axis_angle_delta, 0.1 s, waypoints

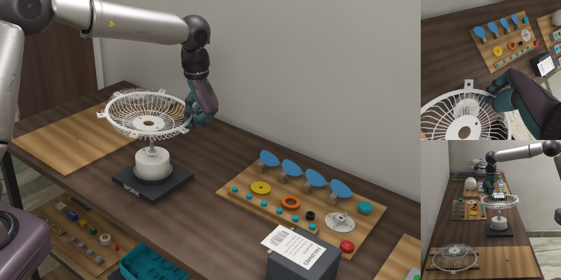R 497 -281 199, -4 53 -85, 6 -84 -53, 0, tips 15 41 123, 24 50 125, 6 50 124, -10 43 56, -22 42 51. Base. Camera -455 -595 751, 83 22 -52, 28 -96 3

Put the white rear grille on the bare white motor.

position: -0.3 -0.9 -1.1; rotation: 0.65 -0.67 -0.36 0.1; thumb: 0.8 4.6 -3.4; index: -0.8 -2.5 -1.6; middle: -0.2 -2.3 -1.6; ring: 0.0 -0.1 0.0; little: 0.0 0.0 0.0
